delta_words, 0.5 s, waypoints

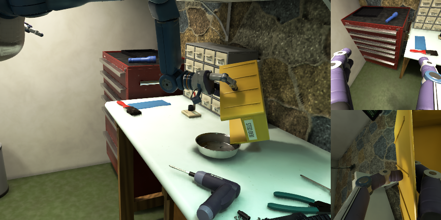R 225 194 849, 84 -8 -54, 40 76 51, 0, tips 0 20 123, 12 36 148, -12 37 147. L -595 86 1351, 62 47 63, 66 12 -74, 126, tips 0 75 145, 12 -74 147, -12 -74 147. Camera 441, 1 32 95, 100 -3 0

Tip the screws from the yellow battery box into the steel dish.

R left 14 down 2 away 4 tipright 2t500512483i500482497m500480496 L left 1 down 1 away 1 tipaway 0
